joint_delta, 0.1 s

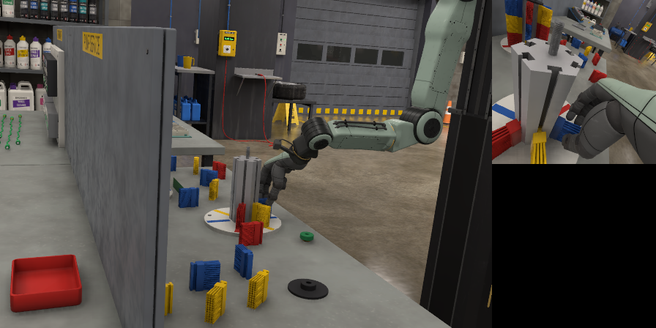R joints -4 2 90 -38 -82 99, 551 -94 71, 24 1 -97, 3 -100 0, 25, tips 20 34 149, 31 78 150, 8 78 150, -14 51 73. Torso joints 785. Base. Camera 1093 1260 510, -32 -92 -23, -95 31 7

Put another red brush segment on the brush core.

R531491555511485443507t500497500i500505500m500503500r500499504
